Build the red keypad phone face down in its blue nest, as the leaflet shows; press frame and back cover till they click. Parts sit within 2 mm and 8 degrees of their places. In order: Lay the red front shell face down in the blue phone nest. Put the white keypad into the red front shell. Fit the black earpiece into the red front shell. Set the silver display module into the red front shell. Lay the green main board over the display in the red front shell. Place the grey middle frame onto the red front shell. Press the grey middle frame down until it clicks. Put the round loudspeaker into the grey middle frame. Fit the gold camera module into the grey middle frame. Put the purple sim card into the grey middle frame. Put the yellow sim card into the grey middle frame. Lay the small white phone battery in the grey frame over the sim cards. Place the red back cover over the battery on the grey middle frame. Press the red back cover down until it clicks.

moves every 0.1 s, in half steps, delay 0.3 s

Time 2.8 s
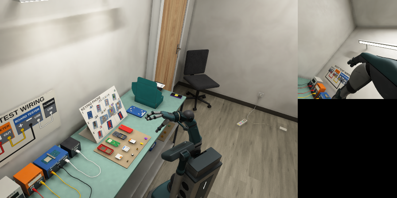C533 R524692473422554469446417492096t515488623i521606624m504606625e608772504

hold
R500498500
R500492500e500492500
R500486500e501484501
R500478500e503476500
R500470500e501470501
R500464500e501464501
R500458500e497458500
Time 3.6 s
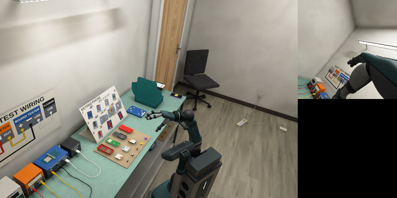C533 R524690473422554469446417492096t515488623i521606624m504606625e608770504

R500450500e489456497
R500444500e479452493
R500448500e484454496
R500456500e500456500
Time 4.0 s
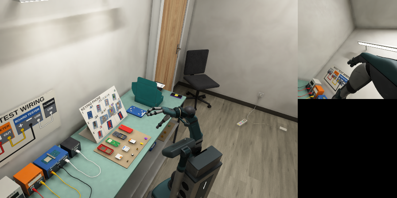C533 R524683473422554469446417492096t515488623i521606624m504606625e607763504

R500460500e507458501
R500458500e504458501
R500456500e500458500
R500456500e499456499
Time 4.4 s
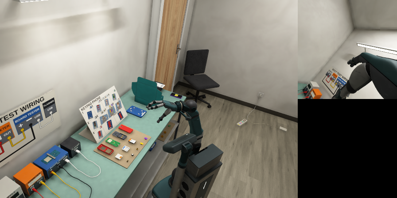C533 R524672473422554469446417492096t515488623i521606624m504606625e605753503

R500454500e497456500
R500458500e504456501
R500456500e501456501
R501456501e503456500
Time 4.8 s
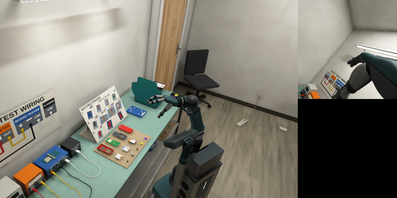C533 R524663473422554469446417492096t515488623i521606624m504606625e605744503

R500456500e500456500
R500458500e500458500
R500458500e500458500
R500458500e503458500
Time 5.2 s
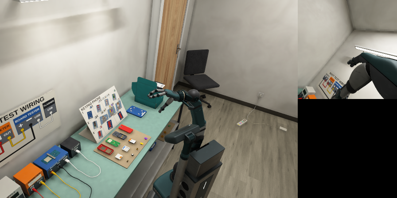C533 R524654473422554469446417492096t515488623i521606624m504606625e605735503

R501456501e500456500
R500456500e500456500
R500456500e497456500
R500456500e500458500
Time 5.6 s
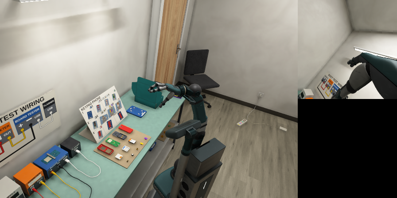C533 R524645473422554469446417492096t515488623i521606624m504606625e605726503

R500456500e499458499
R500458500e503458500
R500458500e503458500
R500458500e500458500
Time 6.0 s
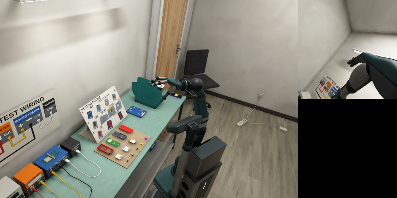C533 R524636473422554469446417492096t515488623i521606624m504606625e604717503

R500460500e504458501
R500458500e501458501
R501456501e503458500
R500458500e501458501
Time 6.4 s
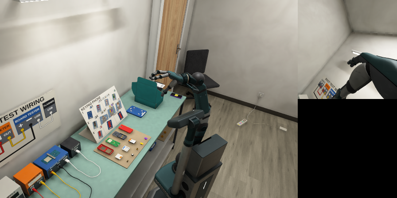C533 R524627473422554469446417492096t515488623i521606624m504606625e605708503

R500458500e503458500
R500458500e501458501
R500456500e500458500
R500456500e500456500
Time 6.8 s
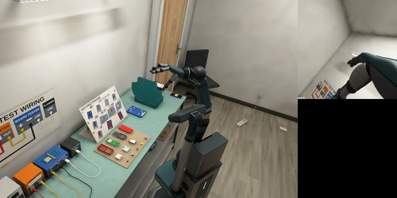C533 R524618473422554469446417492096t515488623i521606624m504606625e605699503

R500460500e507458501
R500466500e517460506
R501472501e520466506
R501480501e511476503
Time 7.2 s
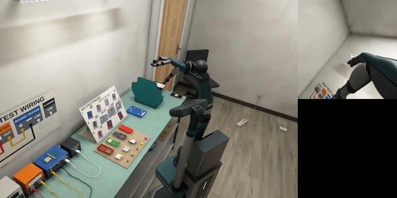C533 R524609473422554469446417492096t515488623i521606624m504606625e605690503

R500488500e501488501
hold
hold
hold
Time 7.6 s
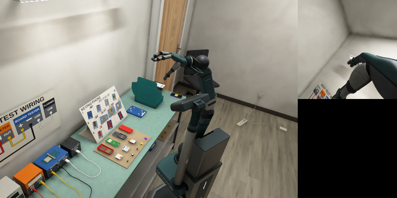C533 R524603473422554469446417492096t515488623i521606624m504606625e608683504

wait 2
R500494500e500496500
R500488500e500488500
R500480500e500480500
R500474500e500474500
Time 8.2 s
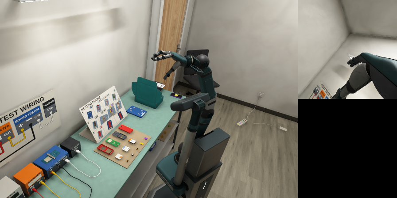C533 R524602473422554469446417492096t515488623i521606624m504606625e608682504

R500466500e500466500
R500460500e499460499
R500452500e492456497
R500446500e483454494
